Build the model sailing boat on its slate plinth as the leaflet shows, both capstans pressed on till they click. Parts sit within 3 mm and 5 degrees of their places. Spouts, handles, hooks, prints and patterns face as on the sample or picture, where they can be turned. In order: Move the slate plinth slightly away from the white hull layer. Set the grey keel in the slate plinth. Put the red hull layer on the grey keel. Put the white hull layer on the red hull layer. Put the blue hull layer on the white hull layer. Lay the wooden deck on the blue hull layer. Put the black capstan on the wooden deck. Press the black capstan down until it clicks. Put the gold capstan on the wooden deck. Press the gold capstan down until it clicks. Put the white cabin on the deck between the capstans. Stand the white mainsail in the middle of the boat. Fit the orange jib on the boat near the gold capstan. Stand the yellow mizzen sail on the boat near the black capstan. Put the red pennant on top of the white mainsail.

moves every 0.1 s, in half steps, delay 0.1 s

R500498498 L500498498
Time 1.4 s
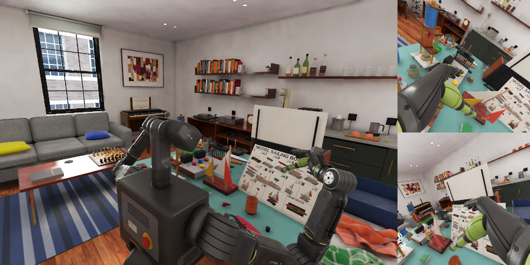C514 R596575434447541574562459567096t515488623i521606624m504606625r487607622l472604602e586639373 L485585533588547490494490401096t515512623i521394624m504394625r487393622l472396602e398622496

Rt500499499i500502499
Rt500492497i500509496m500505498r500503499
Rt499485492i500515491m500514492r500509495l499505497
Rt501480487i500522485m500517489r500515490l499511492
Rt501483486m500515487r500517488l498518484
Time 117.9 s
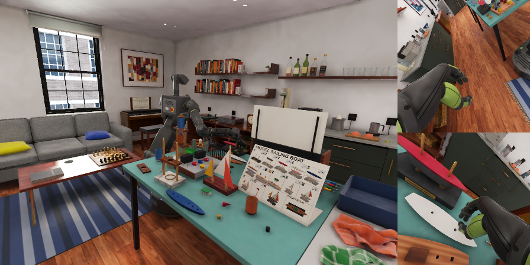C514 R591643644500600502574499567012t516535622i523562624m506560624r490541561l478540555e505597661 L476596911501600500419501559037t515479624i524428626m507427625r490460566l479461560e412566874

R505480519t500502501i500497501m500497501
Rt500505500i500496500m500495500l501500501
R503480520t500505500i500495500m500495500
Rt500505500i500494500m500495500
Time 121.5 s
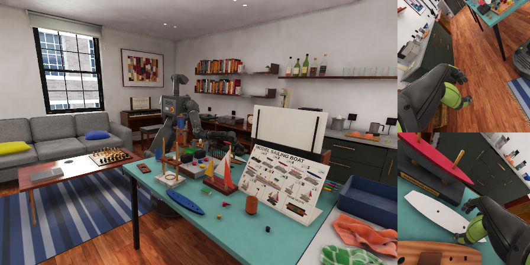C514 R588652646502600501581498558063t515508624i524586625m506586626r490540566l479539560e498604663 L476596911501600500419501559037t515479624i524428626m507427625r490460566l479461560e412566874

R504504512
hold
hold
hold
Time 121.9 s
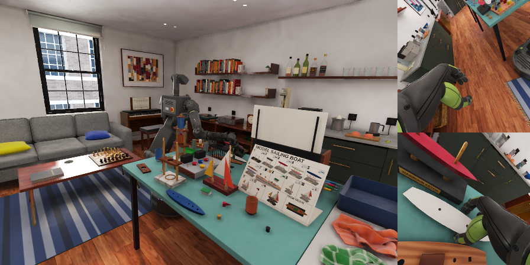C514 R588655645501600501582498557063t515508624i524586625m506586626r490540566l479539560e499604664 L476596911501600500419501559037t515479624i524428626m507427625r490460566l479461560e412566874

hold
hold
hold
R504484512
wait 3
Rt500506500i500494500m500495499
hold
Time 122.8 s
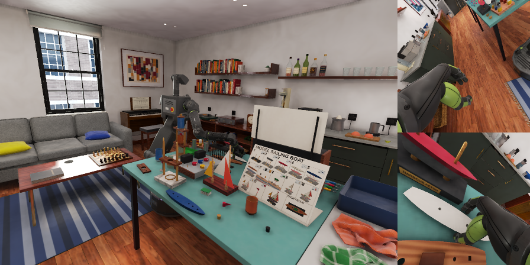C514 R588655645501600501582498557063t515508624i524585625m506586626r490540566l479539560e499604664 L476596911501600500419501559037t515479624i524428626m507427625r490460566l479461560e412566874

Rm500495500
Rt500504500i500495500m500495500
Rt500499500i500499500m500495500
Rm500495500
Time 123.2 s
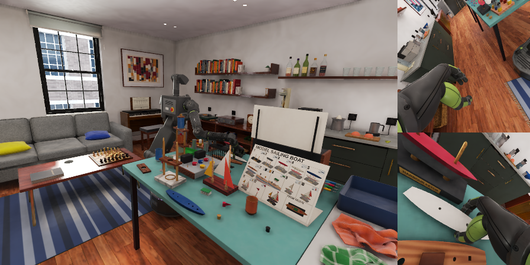C514 R588655645501600501582498557052t515513625i524579625m506579625r490540566l479539560e499604664 L476596911501600500419501559037t515479624i524428626m507427625r490460566l479461560e412566874

Rt500504500i500499500m500499500
Rt500510499i499497500m500499499r500500498l500500498
Rt500515499i499494500m500497499r500500497
Rt500512499l501500497
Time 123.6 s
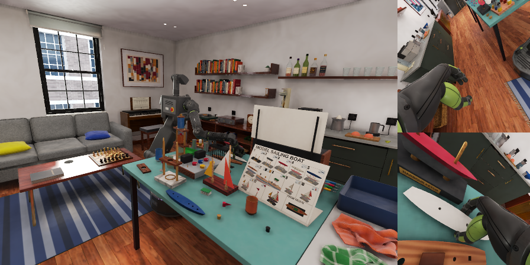C514 R588655645501600501582498557051t515514624i524579625m506579625r490540565l479539559e499604664 L476596911501600500419501559037t515479624i524428626m507427625r490460566l479461560e412566874

Rt501512499i500493499m500493499r500500497
Ri500492499r500500497l501501498
Rl500500498
Rr500500497l500500498
Ri499494499l500500498
R508484513
R513482508r500501497l500501498
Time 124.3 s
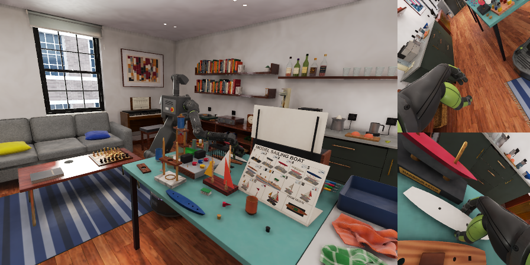C514 R588655645501600501582498557049t515514625i524578625m506578625r490540560l479540554e499604664 L476596911501600500419501559037t515479624i524428626m507427625r490460566l479461560e412566874

R521478503497496494500
R524476500
R531474501497494492500r500501499l500501498
R535470507
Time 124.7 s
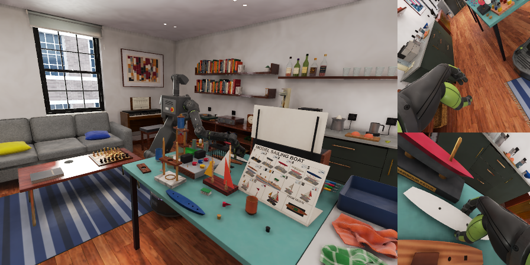C514 R591655643501600502582498557049t515514625i524578625m506578625r490541557l478541552e503602664 L476596911501600500419501559037t515479624i524428626m507427625r490460566l479461560e412566874

R538466512495492491500
R537464517494490489500r500501499
R532462521
R524462525
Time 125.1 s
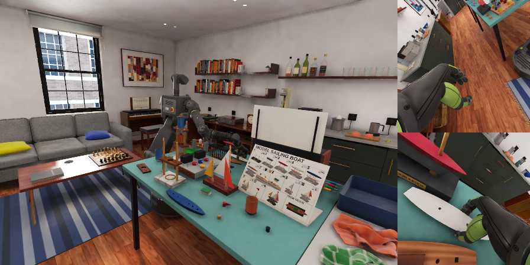C514 R596655640501600502582498557049t515514625i524578625m506578625r490542557l478542551e510598664 L476596911501600500419501559037t515479624i524428626m507427625r490460566l479461560e412566874

R520460527
hold
hold
hold
hold
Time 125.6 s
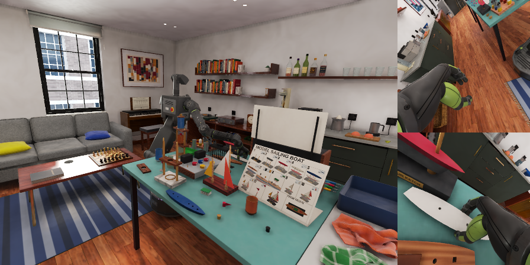C514 R596655639500600502583499556049t515514625i524578625m506578625r490542556l478542551e511597664 L476596911501600500419501559037t515479624i524428626m507427625r490460566l479461560e412566874

R519458533
hold
R519460531
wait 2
Rt500510499i500495500m500496499r500501500
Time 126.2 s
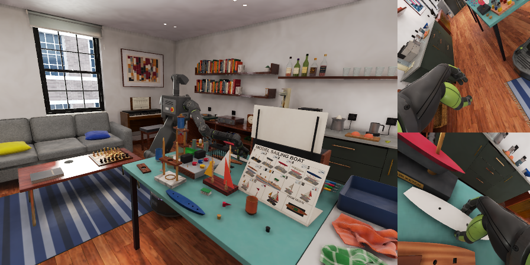C514 R596655639500600502583499556049t515514625i524579625m506578625r490543556l478542551e511598664 L476596911501600500419501559037t515479624i524428626m507427625r490460566l479461560e412566874

Rt500504500i500498500m500498500
Rt500499500i500501500m500501500r500499500
Rt500497500i500503500m500503500r500499500
Rt500495500i500505500m500505500
Rt500492500i500508500m500509500r500499502l500499501
Rt500494500i500506500m500507500r500499506l501498505
Rt500497500m500504500l500499504
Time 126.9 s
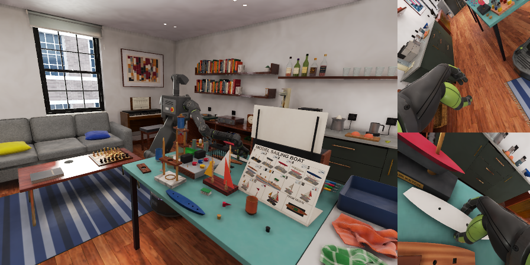C514 R596655639500600502583499556060t515509625i524584625m506583625r490542556l478541551e511598664 L476596911501600500419501559037t515479624i524428626m507427625r490460566l479461560e412566874

Rl501499506
Rr500500502
Rr500500502l501499504
Rl500500502
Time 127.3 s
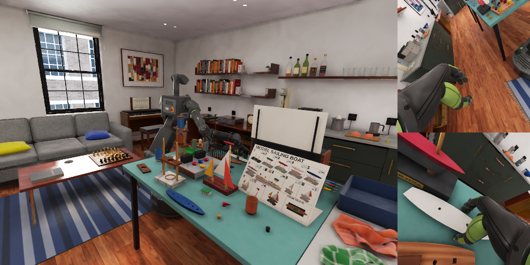C514 R596655639500600502583499556067t515506625i524587625m506587625r490541562l479539557e511598664 L476596911501600500419501559037t515479624i524428626m507427625r490460566l479461560e412566874

Rr500500502
Rr500500502l500500501
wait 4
R511462535
R504464542494490489500
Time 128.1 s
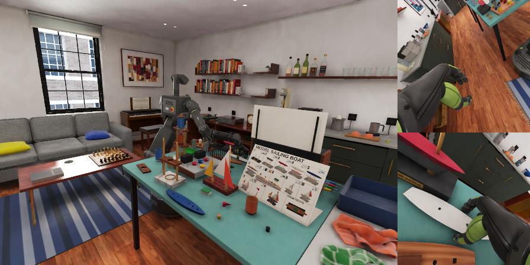C514 R596655639500600502583499556067t515506625i524587625m506587625r490541565l479539560e511598664 L476596911501600500419501559037t515479624i524428626m507427625r490460566l479461560e412566874

R497468547495490491500
R493474548
R493480544
R496482537497492492500
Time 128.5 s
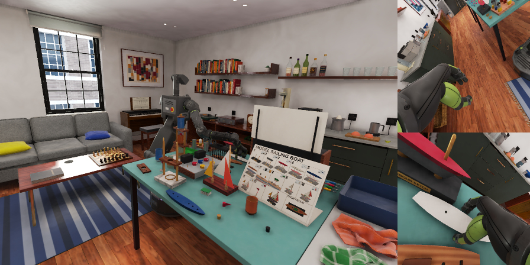C514 R593655644501600501582499557067t515506625i524587625m506587625r490541565l479539560e505602664 L476596911501600500419501559037t515479624i524428626m507427625r490460566l479461560e412566874

R502480528
hold
hold
hold
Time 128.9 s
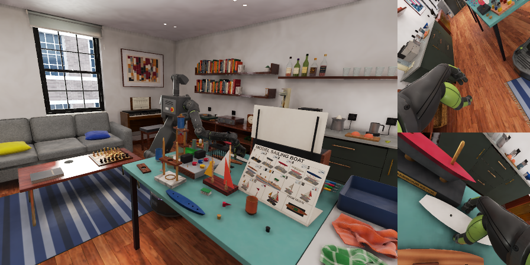C514 R592655647501600501581498558067t515506625i524587625m506587625r490541565l479539560e502604665 L476596911501600500419501559037t515479624i524428626m507427625r490460566l479461560e412566874

hold
hold
R504482516
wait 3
R506482515t500503500i500495500m500495500
hold
Rt500503500i500495500m500495500
Rt500503500i500495500m500495500
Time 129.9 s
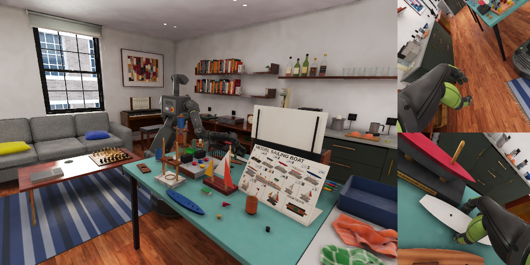C514 R592655646501600501581498558062t515508625i524584625m506584625r490541565l479539560e502604665 L476596911501600500419501559037t515479624i524428626m507427625r490460566l479461560e412566874

Rt500503500i500495500m500495500
Rt500503500i500495500m500495500
Rt500504500i500495500m500495500
Rt500499500i500495500m500499500
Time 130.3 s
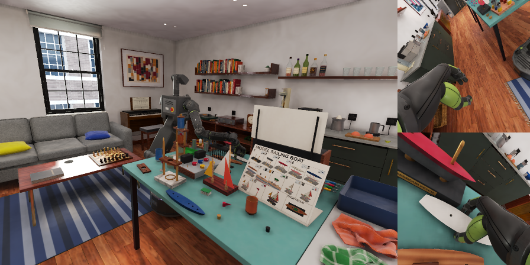C514 R592655646501600501581498558054t515510625i524579625m506579626r490541565l479539560e502604665 L476596911501600500419501559037t515479624i524428626m507427625r490460566l479461560e412566874

Rt500504500i500499500m500498500
Rt500510499i499498500m500497499r500500498l500500498
Rt501515498i499496499m500494498r500500497l501500497
Rt501513499
Rt501513499i500491499m500491498r500500497l501501497
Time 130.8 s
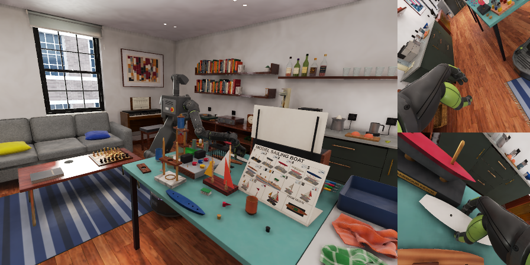C514 R592655646501600501581498558050t515512624i524577625m506577625r491541563l479539558e502604665 L476596911501600500419501559037t515479624i524428626m507427625r490460566l479461560e412566874

Rr499500497
Rl500500498
Rt500514498i499493499r500500497l500500498
hold
R506476515i499494499r500501497l500501498
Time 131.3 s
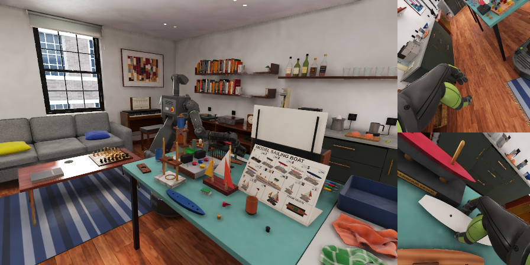C514 R592655646501600501581498558050t515511624i524576625m506576625r490540559l479540554e502604665 L476596911501600500419501559037t515479624i524428626m507427625r490460566l479461560e412566874

R506470515
R504458516
R502444514499494496500t501514499r500501499l500501498
R502442512
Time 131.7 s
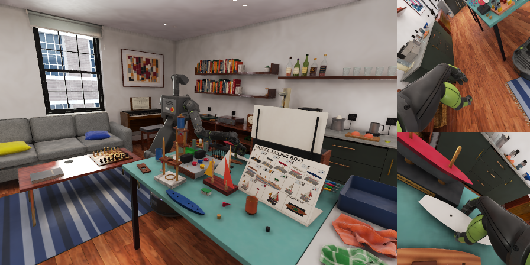C514 R592652646501600501581498558050t515512624i524576625m506576625r490541557l478541553e502603664 L476596911501600500419501559037t515479624i524428626m507427625r490460566l479461560e412566874

R502450514497496496500
R502466514t501515499r499501499
R502478514
hold
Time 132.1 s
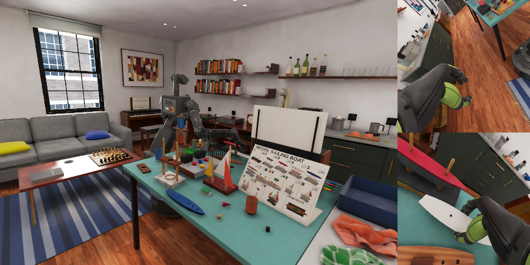C514 R591645646501600501581499558050t515511624i524576625m506576625r490542556l478541551e502601662 L476596911501600500419501559037t515479624i524428626m507427625r490460566l479461560e412566874

R502486514
hold
R500484516
R495478521
R487468530499496496500
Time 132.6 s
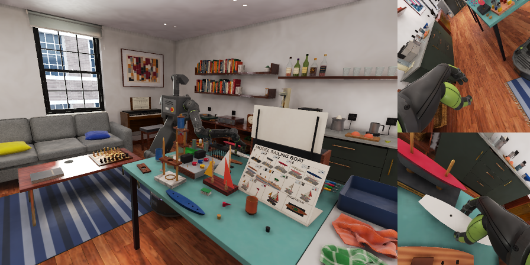C514 R591645647501600501581499558050t515512624i524576625m506576625r489543556l478541551e502601662 L476596911501600500419501559037t515479624i524428626m507427625r490460566l479461560e412566874

R477458544500496498500
R470448555500494498500
R465438564
R466432568502494498500
